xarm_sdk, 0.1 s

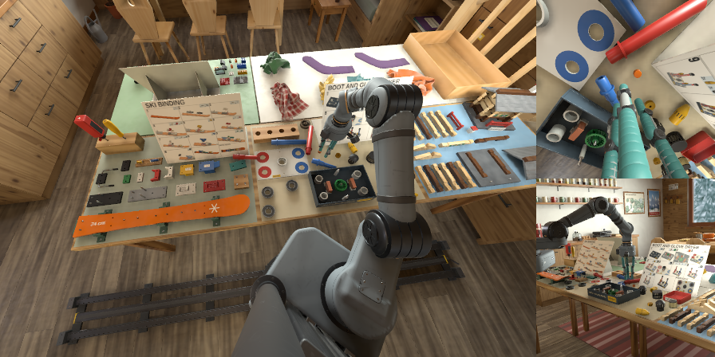R 570 278 74, -1 -1 -100, 79 61 -1, 32. Base. Camera -10 205 827, 35 25 -90, 58 -81 0
arm.set_servo_cartesian([570.3, 277.6, 74.1, -179.2, -0.1, 127.8])
arm.set_gripper_position(215)
base.move(0.0, 0.0, 0.0)

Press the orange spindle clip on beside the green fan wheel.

arm.set_servo_cartesian([596.7, 299.1, 64.1, -180.3, 0.3, 120.8])
